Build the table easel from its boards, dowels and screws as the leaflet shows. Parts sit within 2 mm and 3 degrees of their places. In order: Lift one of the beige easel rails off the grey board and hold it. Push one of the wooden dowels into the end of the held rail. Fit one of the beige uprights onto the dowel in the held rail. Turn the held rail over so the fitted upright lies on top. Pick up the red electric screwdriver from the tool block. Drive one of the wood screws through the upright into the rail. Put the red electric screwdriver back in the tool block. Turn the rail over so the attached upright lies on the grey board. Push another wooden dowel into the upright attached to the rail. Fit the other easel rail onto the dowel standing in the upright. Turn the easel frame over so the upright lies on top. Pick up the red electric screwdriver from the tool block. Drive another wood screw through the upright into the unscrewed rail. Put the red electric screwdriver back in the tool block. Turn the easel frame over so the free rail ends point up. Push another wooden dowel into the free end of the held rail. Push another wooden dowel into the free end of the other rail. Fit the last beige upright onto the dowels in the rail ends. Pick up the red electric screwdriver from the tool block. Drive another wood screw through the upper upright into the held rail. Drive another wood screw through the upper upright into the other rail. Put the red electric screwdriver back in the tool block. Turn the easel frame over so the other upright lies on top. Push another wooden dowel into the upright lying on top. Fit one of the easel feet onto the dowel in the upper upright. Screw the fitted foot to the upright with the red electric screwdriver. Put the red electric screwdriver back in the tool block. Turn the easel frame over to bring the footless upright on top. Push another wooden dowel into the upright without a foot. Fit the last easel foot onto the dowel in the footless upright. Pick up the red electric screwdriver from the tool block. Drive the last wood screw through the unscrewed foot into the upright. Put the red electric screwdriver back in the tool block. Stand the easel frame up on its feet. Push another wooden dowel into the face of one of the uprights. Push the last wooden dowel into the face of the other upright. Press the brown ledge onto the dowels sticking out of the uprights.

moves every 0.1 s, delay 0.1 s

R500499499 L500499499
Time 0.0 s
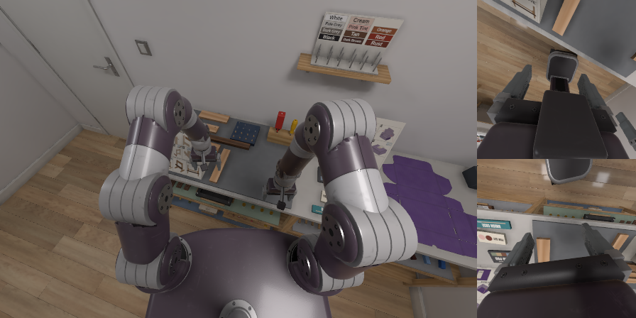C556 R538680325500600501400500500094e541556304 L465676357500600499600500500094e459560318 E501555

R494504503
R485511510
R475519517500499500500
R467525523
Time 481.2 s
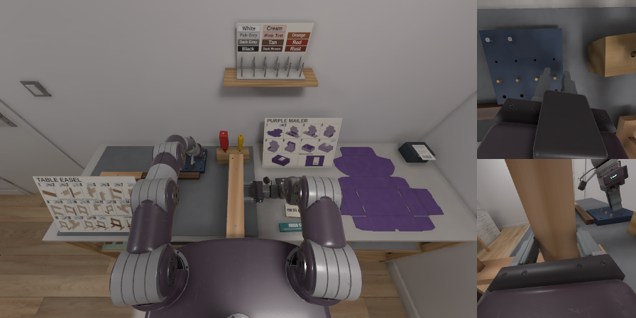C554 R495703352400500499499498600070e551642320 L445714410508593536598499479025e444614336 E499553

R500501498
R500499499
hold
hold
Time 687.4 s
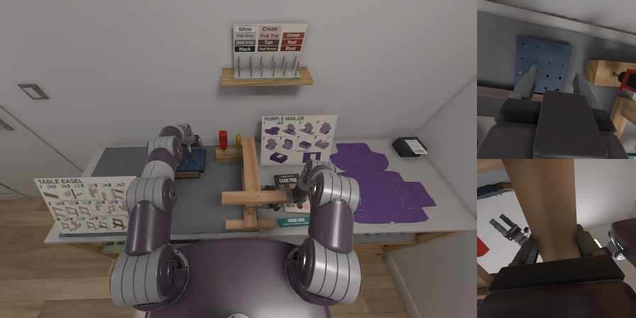C554 R510693339400500496504495400070e565626328 L436699417498593538600500504072e442608336 E499553

R513499495 B503512501
R512499496 B503512500
R510499496 B503511500
R508499497 B502508500
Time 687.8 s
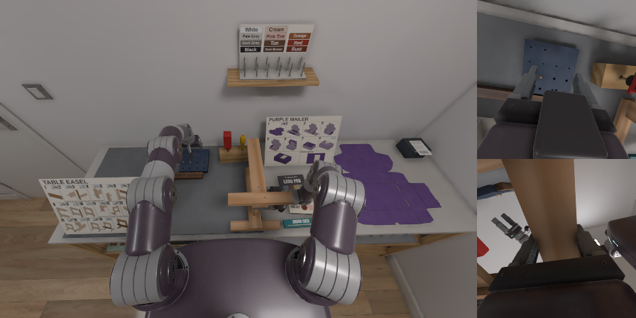C554 R516693338400501496504495400070e570626326 L436699417499593538600500504072e443608336 E499553

R505499497 B502506500
hold
hold
hold
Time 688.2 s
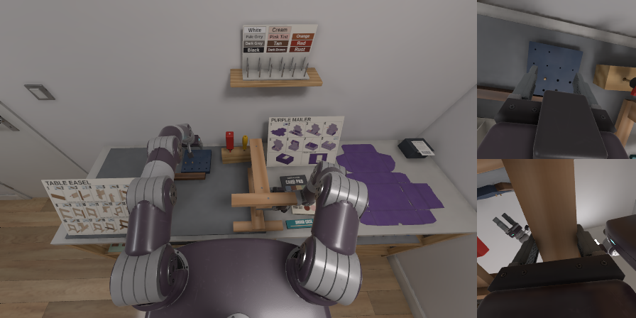C554 R518693338400501496504495400070e571626326 L436699417499593538600500504072e443608336 E499553

hold
hold
R499499499500500500500
R499498499 L500502499
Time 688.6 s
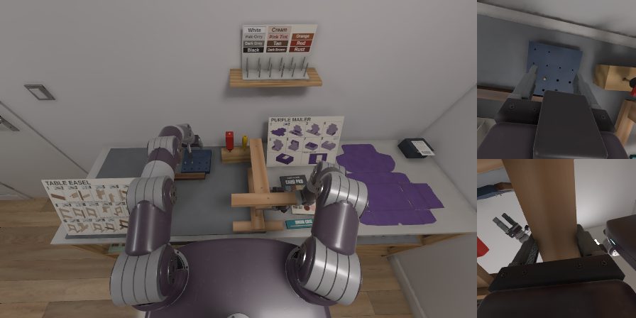C554 R518693338400501496504495400070e571626326 L436699417498593538600500504072e443608336 E499553

Re500500502 L500507499e501511500
Re500500502 L499511498e500514500
Re500501501 L499512498e500515500
Re500501501 L500508499e500512500
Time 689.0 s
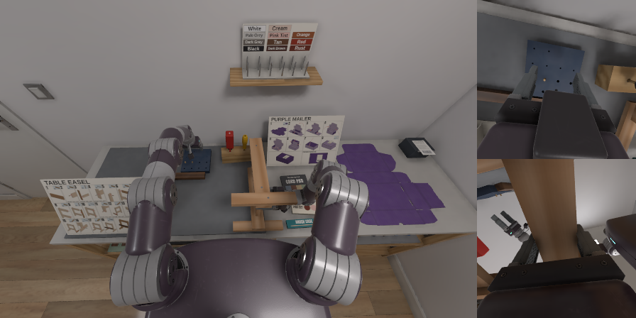C554 R518691337400501496504495400070e571624326 L436702417498593538600500504072e443611336 E499553

L500504498
hold
Re500501501 Le500503500
hold
hold
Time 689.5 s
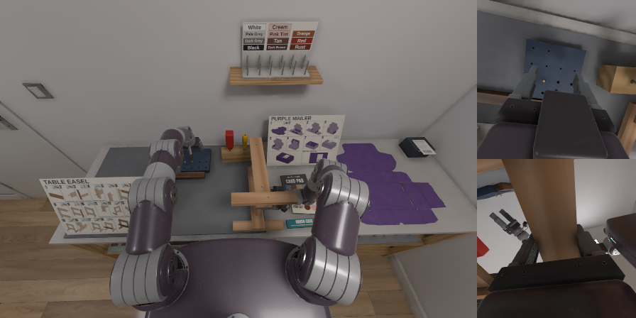C554 R518691338400501496504495400070e571623326 L436703417498593538600500504072e443611336 E499553

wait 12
R499499499
hold
hold
hold
hold
R499498497502500500500
R499496496504500500500
R499495494507499501500
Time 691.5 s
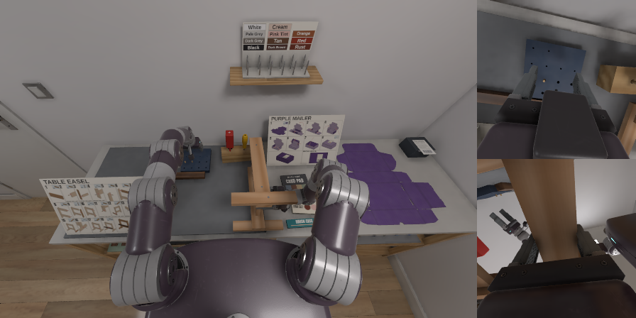C554 R518691337400501496504495400070e571623326 L436703417498593538600500504072e443611336 E499553

R499493493509499501500
R499491494510500501500
R500491495509500501500
R500489495508499501500
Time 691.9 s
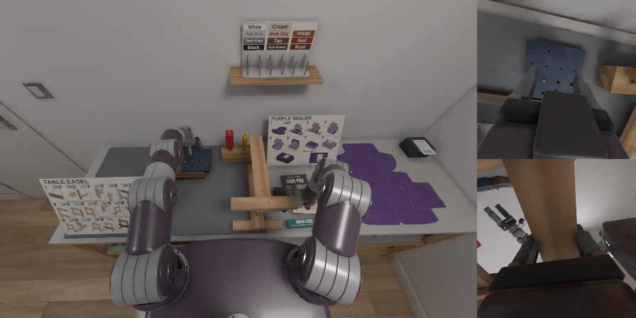C554 R518689335400501496504506400070e572621325 L436703416498593538600500504072e443611336 E499553

R500489495509499501500
R500490496511500501500
R500490496511500501500
R500491497511500501500
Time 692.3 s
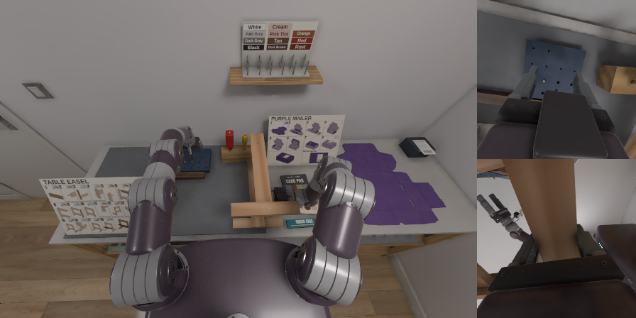C554 R518686333400501496504519402070e572617325 L436703416498593538600500504072e443611336 E499553

R499492498512499501500
R499492499512499501500
R499493499512500501500
R499494500513500501500
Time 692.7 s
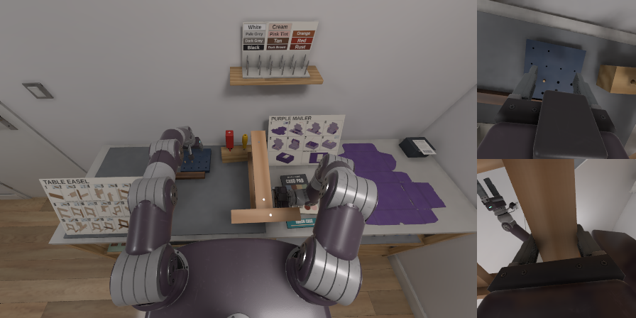C554 R517683333400501495505534406070e572615324 L436703416498593538600500504072e443611336 E499553

R498494501514500501500
R496495502514500501500
R494496503514500501500
R493497504514500501500
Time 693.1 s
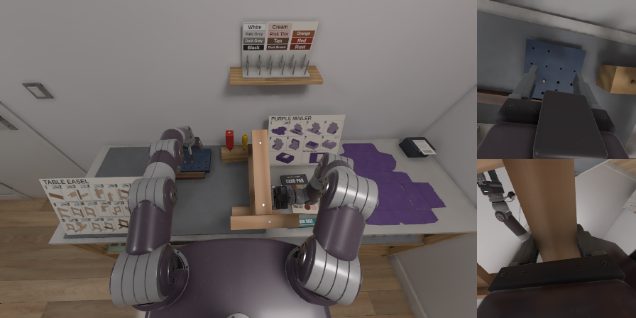C554 R516682334400501495504553415070e570614325 L436703416498593538600500504072e443611336 E499553

R491497506514500501500
R488499507514499501500
R486500508514500501500
R485501507513500501500
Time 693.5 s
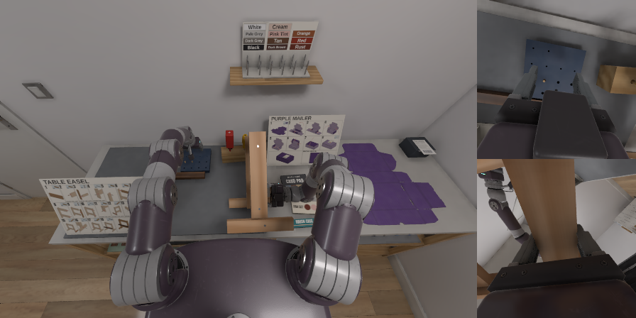C554 R512683338400501495504570429070e565615326 L436703416498593538600500504072e443611336 E499553

R484502508513500501500
R482503508514500501500
R482504507513500501500
R482505506512500501500
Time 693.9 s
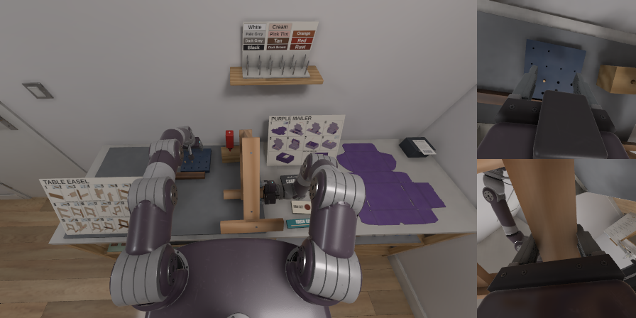C554 R504685341400501495503583445070e558619327 L436703416498593538600500504072e443611336 E499553

R483505506512501500500
R483506506513501500500
R484508506513500501500
R485509506513500501500
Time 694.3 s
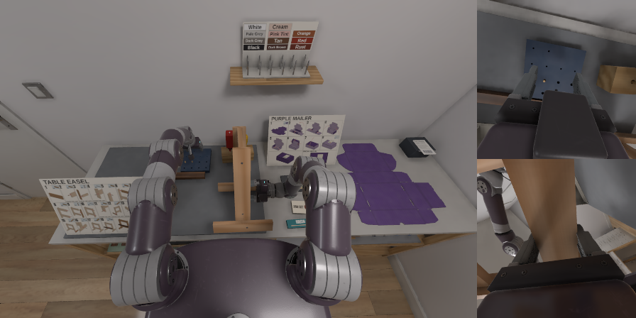C554 R496689345400501496502592462070e552623328 L436703416498593538600500504072e443611336 E499553

R486510505512500500500
R488510504512500500500
R490510503513500501500
R493511501513500501500
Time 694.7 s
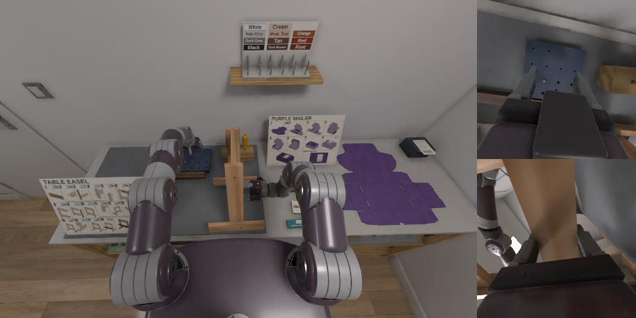C554 R490694347400501496502598482070e548630327 L436703416498593538600500504072e443611335 E499553

R495511501512501500500
R496510501510501500500
R497506500506500501500
R499502499503500501500
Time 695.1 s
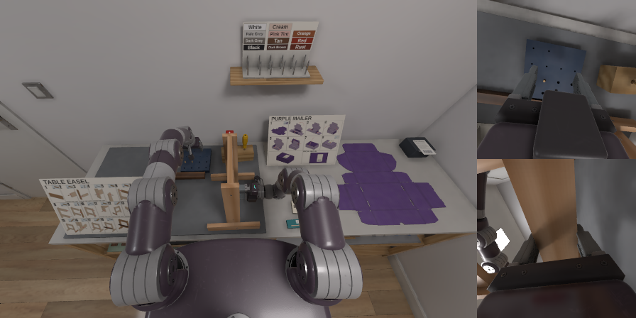C554 R487700348400501496501600500070e546636326 L436703416498593538600500504072e443611336 E499553

R500500499502500500500
hold
hold
hold
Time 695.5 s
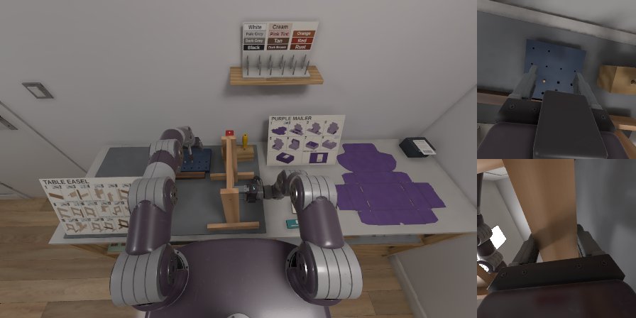C554 R487701348400502496501600502070e546636326 L436703416499593538600500504072e443611336 E499553

hold
hold
R501496498
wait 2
R500497499500500501500
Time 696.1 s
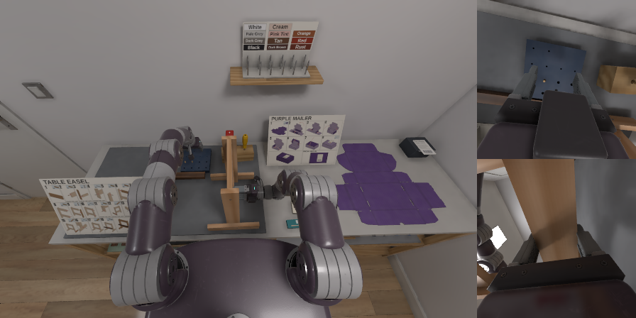C554 R487701348400501496501600502070e546636326 L436703416499593538600500504072e443611336 E499553

hold
hold
hold
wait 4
R501498499
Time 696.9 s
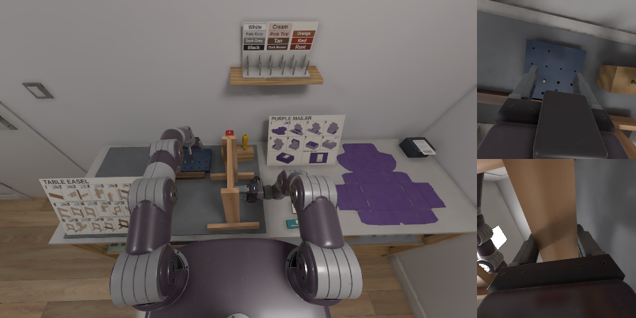C554 R487701348400501496501600502070e546636326 L436703416499593538600500504072e443611336 E499553

R501499498
R500499498500501501500
R500500498499501501500
R500500499
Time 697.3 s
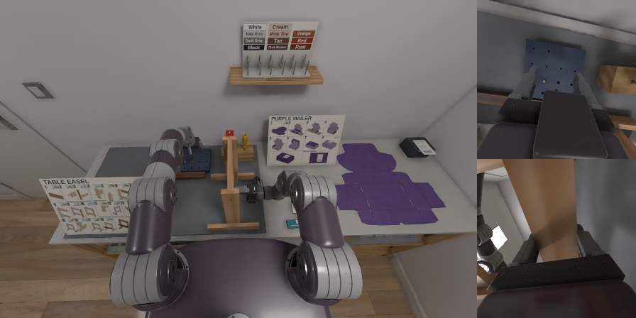C554 R487702348400501497501600501070e546638325 L436703416499593538600500504072e443611336 E499553

R501500499
R501500498500500500500
R500499498
R500499499499500500500
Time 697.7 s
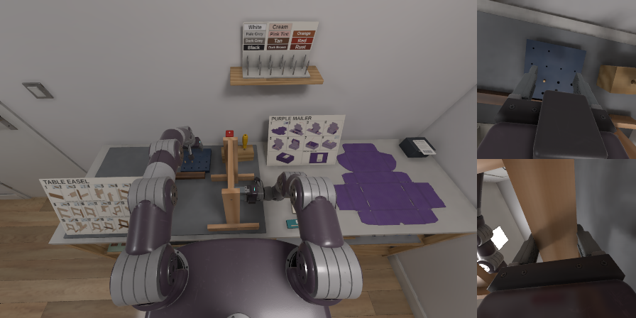C554 R488703348400500497500600501070e546639325 L436703416498593538600500504072e443611336 E499553

hold
hold
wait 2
R500500499
R500501499
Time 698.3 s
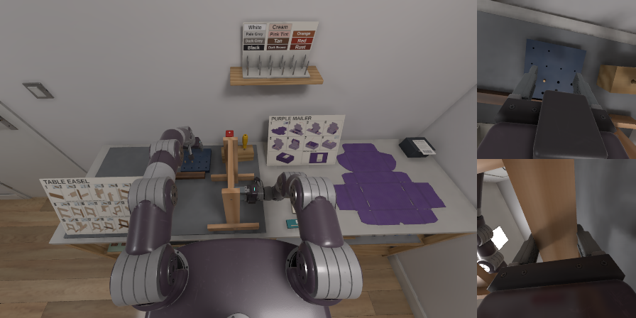C554 R488703348400500497500600501070e546639325 L436703417498593538600500504072e443611336 E499553

R500502499
R500497499
hold
hold
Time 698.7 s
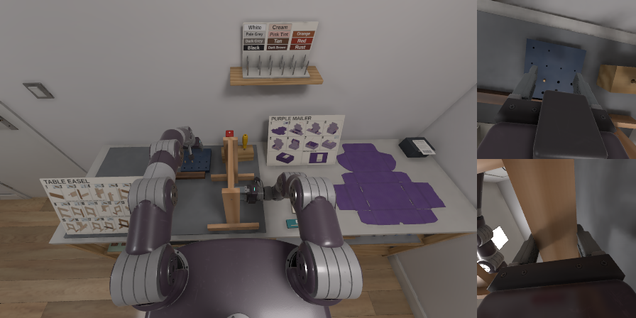C554 R488703348400500497500600501070e546639325 L436703417499593538600500504072e443611336 E499553

hold
hold
hold
hold
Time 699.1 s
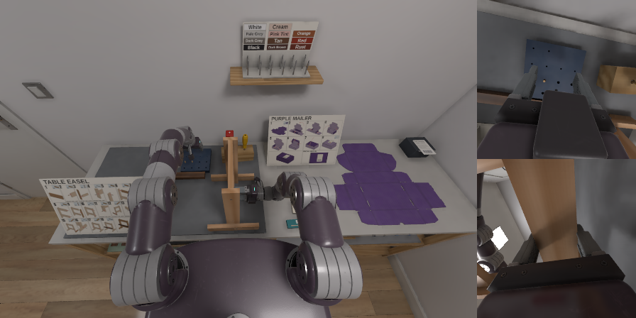C554 R488703348400500497500600501070e546639325 L436703416499593538600500504072e443611336 E499553

hold
hold
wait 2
R500498498 L495508493500497500477
R500500498500500500524 L489518487500495500460
